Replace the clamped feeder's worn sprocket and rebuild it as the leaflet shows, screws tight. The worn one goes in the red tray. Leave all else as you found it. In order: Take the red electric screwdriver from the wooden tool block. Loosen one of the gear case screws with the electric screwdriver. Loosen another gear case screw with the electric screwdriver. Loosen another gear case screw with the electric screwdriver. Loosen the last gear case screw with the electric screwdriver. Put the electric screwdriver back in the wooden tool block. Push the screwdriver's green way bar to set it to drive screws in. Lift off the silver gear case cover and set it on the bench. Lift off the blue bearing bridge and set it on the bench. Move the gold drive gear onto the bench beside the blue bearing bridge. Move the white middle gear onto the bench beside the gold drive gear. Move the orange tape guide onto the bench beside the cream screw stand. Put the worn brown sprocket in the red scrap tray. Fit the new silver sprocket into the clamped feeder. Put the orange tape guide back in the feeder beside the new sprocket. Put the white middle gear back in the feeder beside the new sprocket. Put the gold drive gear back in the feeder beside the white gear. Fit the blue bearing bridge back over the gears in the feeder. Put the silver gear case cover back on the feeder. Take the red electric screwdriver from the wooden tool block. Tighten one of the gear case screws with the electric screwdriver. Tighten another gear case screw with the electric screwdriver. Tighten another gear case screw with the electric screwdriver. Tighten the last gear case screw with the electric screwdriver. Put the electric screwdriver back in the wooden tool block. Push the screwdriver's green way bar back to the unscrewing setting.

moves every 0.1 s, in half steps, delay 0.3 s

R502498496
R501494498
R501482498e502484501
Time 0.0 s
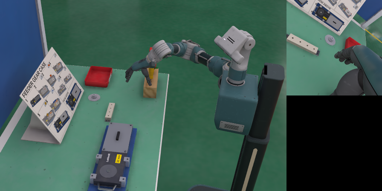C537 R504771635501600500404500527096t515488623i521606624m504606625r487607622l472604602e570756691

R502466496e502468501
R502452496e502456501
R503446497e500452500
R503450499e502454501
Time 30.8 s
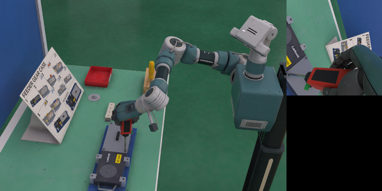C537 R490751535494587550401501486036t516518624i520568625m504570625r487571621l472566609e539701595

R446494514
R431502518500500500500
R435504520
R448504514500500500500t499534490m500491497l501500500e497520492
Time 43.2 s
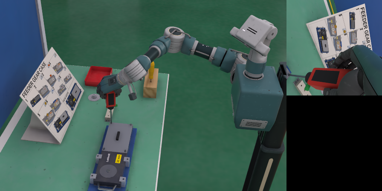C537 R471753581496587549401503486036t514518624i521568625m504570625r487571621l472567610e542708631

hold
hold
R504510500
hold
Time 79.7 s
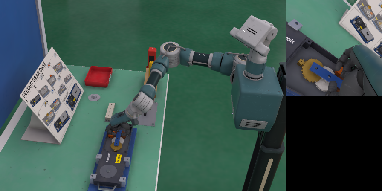C537 R481795560501600500401501512012t517527605i518565606m506543573r490540565l479539558e541729631

hold
R501506498
R501514498
R501518498
R501516498
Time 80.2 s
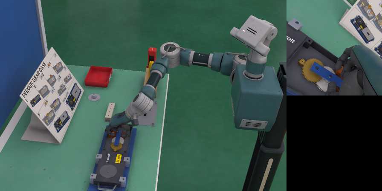C537 R481795560500600500401500512015t517526607i517568608m506543574r490540566l478539560e541729631

hold
R500502500
Rt500503500i500497500
Rt500505500i500495500
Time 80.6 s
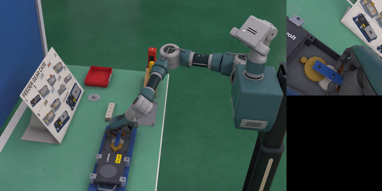C537 R481799560500600500401500512015t517526607i517568608m506543574r490540566l478539560e541731631

hold
Rt501503500i501495500
Ri501495500
Rt500499500i500495500
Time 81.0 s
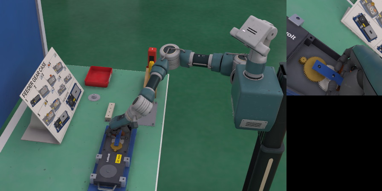C537 R481799560500600500401500512010t517529607i517565608m506543574r490540566l478539560e541731631

Rt500499499i500499499
Rt500502498i500498498m500500498r500500498l501500498
R503500497t500503498m500500497r500500497l501500497
Rt500504499i500496499m500500497
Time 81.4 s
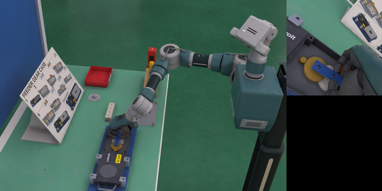C537 R481799560500600500401500512008t517529607i518561608m506543574r490540566l478539560e541731631

Rt500504499m500500497r500500497l500500497
Ri501494498m500500497r500500497
Rm500500497l500500498
R501500498m500500497r499500497l501501498
R501494498
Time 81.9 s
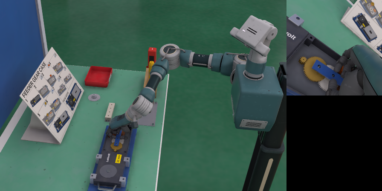C537 R481799560500600500401500512007t517531606i518562608m506543571r491540563l479539557e541731631

R501486498m500500497r500500497l500501498
R501478498
R503476497m500500497r500501498l500500498
R503476497
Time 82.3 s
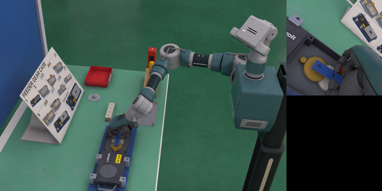C537 R481799560500600500401500512007t517531607i518561608m506543567r490540560l479540554e541731631

R503480499
R501488498m500501499r500501499l500501499
hold
hold
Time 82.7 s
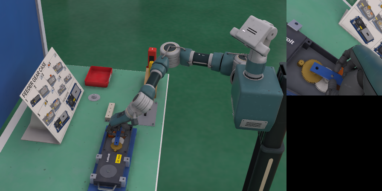C537 R481794560500600500401500512007t518531607i518561608m506543564r490541557l479540552e541728631

Rt500504497m500501499r499501499l500501500
R506500501
R521500507
R539502515
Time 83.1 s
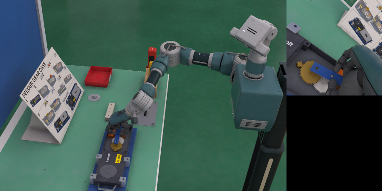C537 R481793560500600500401500512007t518531607i518561608m506544563r490542556l478541551e541727632

R563502525
R584502532
R595504537
R595506537
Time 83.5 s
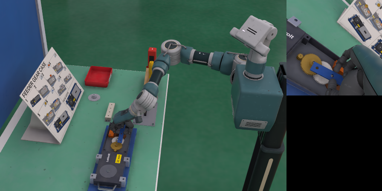C537 R487793563500600500401500512007t518531607i518561608m506545562r490542556l478542551e542727635

R588510534
R575514528
R549528517
R525542509
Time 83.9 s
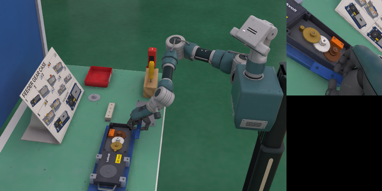C537 R507794571499600500401499512007t518531607i518561608m506545562r489542556l478542551e548727647

R508550501e501522498
R503550499
R501538498
R503528499
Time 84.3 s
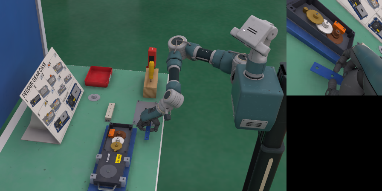C537 R516801575500600500401500512007t518531607i518561608m506545562r489542556l478542551e552731652

R501518498
R503512497t499502499i501496498
R502506496t500501499i500498499
Rt500499500i500501500
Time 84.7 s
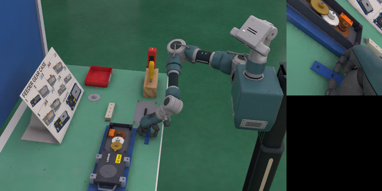C537 R515809575500600500401500512007t518531607i518561608m506545562r489542556l478542551e552735651

Rt500498500
Rt500497500i500502500
Rt500497501i500503500
Rt500495500i499508500m500499502r500499501l500499501
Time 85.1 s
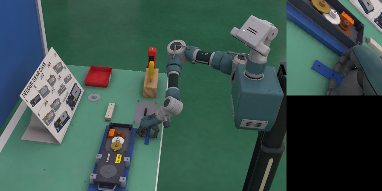C537 R515810575500600500401500512008t518530607i518562608m506545562r489542556l478542551e552736650

Rt499495500i498508500m500499506r501497503l500500503
R503500499t499495500i499507500m500500507r500498506l500499504
Rt499498500m500500506r500499505l501498506
Rm500499507r500500507l501498506
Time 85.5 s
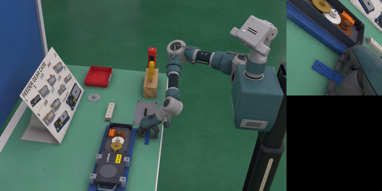C537 R515810575500600500401500512014t518526607i518567608m506544563r490542557l478541552e552736650

Rt500503499i500497499m500499504r500500504l501499503
Rt501506499i501494499m500500499r500501499l501500499
Rm500500497r500500497
Rt500504499m500500497r500500497l501500497
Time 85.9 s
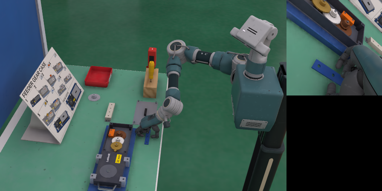C537 R516810575500600500401500512019t517523607i517571607m506543572r490540564l478539559e552736650

R502496496t499498500i499502501m500500503r500500502l500500502
R502484496t499496501m500500504r500500502l500500502
R501470498
R503464499r500500502l500500501
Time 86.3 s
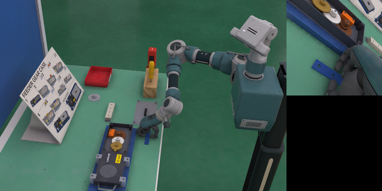C537 R516810575500600500401500512010t517529605i518565606m506543570r490540562l479540556e552736650

R503464499
R501464498
R501464498
R498464495
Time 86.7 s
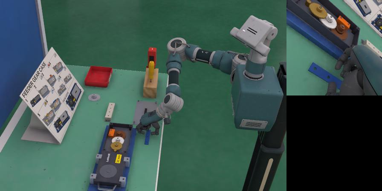C537 R516804575500600500401500512016t517525606i517568607m506543574r490540565l479539559e552733651

R494464493t501502500i500498500
R483468484m500500499
R467476475m500501500
R443486460t500502499i500498499m500500499
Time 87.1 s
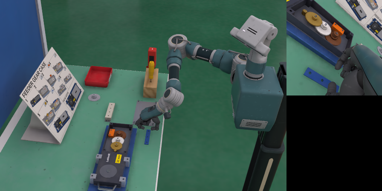C537 R515796574500600500401500512016t517525606i517568607m506543574r490540566l479539559e552729652

R425494447t500501500i500500501m500500501
R415498439i500500501
R413500438i500501500
R416500442
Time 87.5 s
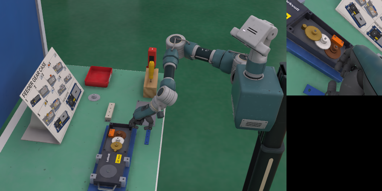C537 R505792568500600500401500512012t517528606i517566607m506544573r490540566l479539559e548726647

R427502448
R447514462
R469524476
R488528488
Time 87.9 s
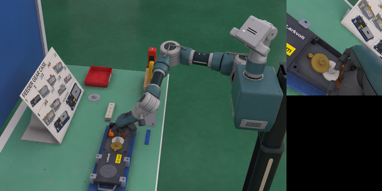C537 R486792556501600500401501512012t517528606i517567607m506543574r490540566l479539559e541727631

R496522494
R500512500
hold
R503500499
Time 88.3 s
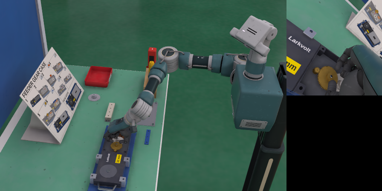C537 R480797551501600500401501512012t517528606i517567607m506543574r490540566l479539559e538730623

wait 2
R502506496
R502512496
R501514498
R501512498502500501500
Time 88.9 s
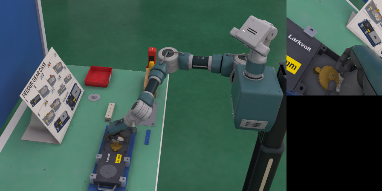C537 R480798551500600500401500512012t517528606i517567607m506543574r490540566l479539559e538731623

hold
hold
Rt500503500i500498501
Rt500505500i500496501
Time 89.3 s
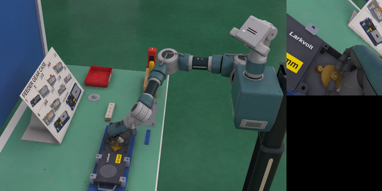C537 R480801551500600500401500512012t517528606i517567607m506543574r490540566l479539559e538732622

Ri500495500
R503502499i500495500
Rt500497500i501495500
Ri500495500
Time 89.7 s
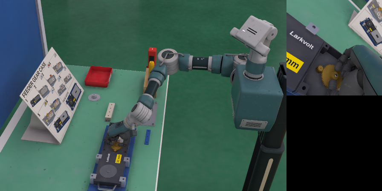C537 R480801551500600500401500512008t517531606i518564608m506543574r490540566l479539559e538732622

Rt500498500i500499500
Rt500503499i500498499m500500499r500500499
Rt501507498i501496498m500500497r500500497l500500497
Rt501507497i501494497l501500497
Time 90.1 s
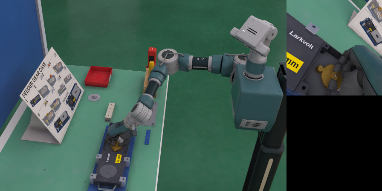C537 R480801551500600500401500512007t517529606i518559608m506543574r490540566l479539559e538732622

Rm500500497r500500497
Rt500507498i501492497m500500497r500500497l501501498
Rm500500497l500500498
Rm500500497r500500497l500500498
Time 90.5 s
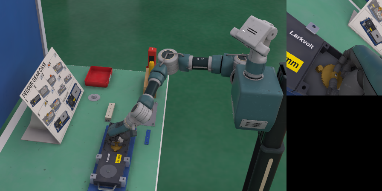C537 R480801551500600500401500512004t518532605i518559607m506544572r490540563l479540557e538732622

Rm500500497r500500497l500500498
R501500498
R501494498m500500497r500501498l500501498
R502486496
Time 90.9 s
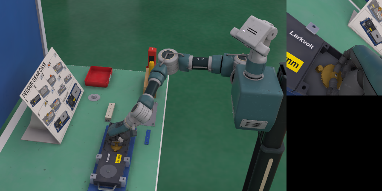C537 R480801551500600500401500512003t517533606i518559608m506544568r490540560l479540554e538732622

R502480496t501504498i501495497m500500497r500501498l500501498
R503478497t501502499i501496498m500501498r500501499l500501499
R505476498m500501500r499502500
R512474499l500500501
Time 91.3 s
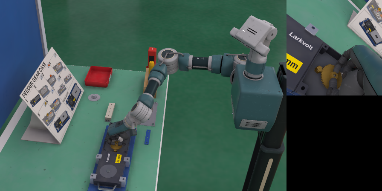C537 R480800551500600501401500512003t517533607i518559608m507544565r490541558l478541552e538732622

R534480497
R560486498
R586494498t500503498i501495497
R604498497t500504498i501494497m500500499r500500499l501500499
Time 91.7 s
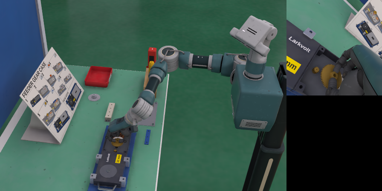C537 R482795551500600500401500512004t518533607i518559608m507545564r490542557l478542552e538729623

R605502495t500505497i501494496r500501499
R594508495t500506497i501493496
R567524497r500501499
R536542498i502492496
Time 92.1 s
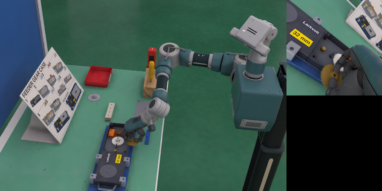C537 R501793551499600500401499512004t518533606i519559608m507545564r490542557l478541552e540728628

R514550497
R505552498
R503542499
R503532499
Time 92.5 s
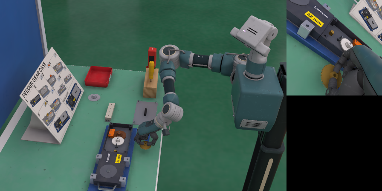C537 R513800551499600500401499512004t518533606i519559608m507545563r490543556l479541551e540731628

R501520498
R501514498t499505498i500494497
R501508498t500502499i500498499
Rt500499500i500501500
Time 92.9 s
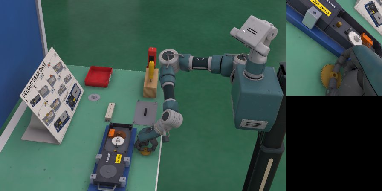C537 R513808551500600501401500512004t518533606i519559608m507545563r490543556l479541551e540736627

Rt500498500
Rt500497500i500502500
Rt500497501i500503501
Rt500494501i500508501m500500502r500499501l500499501
Rt499494501i498509501m500499505r500500503l501498503
